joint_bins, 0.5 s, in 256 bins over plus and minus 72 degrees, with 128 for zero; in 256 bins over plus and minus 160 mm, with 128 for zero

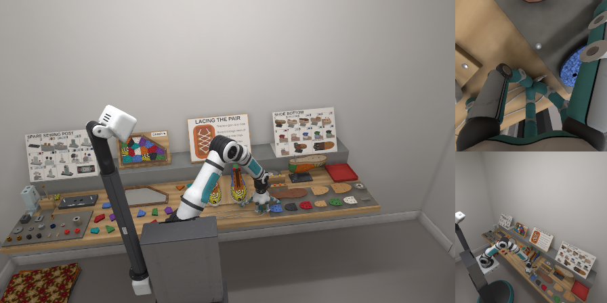R joints 48 40 104 0 34 135, 420 -395 0, 3 -3 -100, -100 6 -3, 2, tips 0 -10 133, 113 -37 129, 7 8 133, -4 4 133, -113 -37 129. Torso joints 693. Base. Camera -838 -131 1203, 85 -6 -53, -10 -99 -5

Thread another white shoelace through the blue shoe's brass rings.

128 125 129 128 130 128 0 128 131 126 120 131 135 127 126 126 128 129 125 136 131 134 128 128 128 128
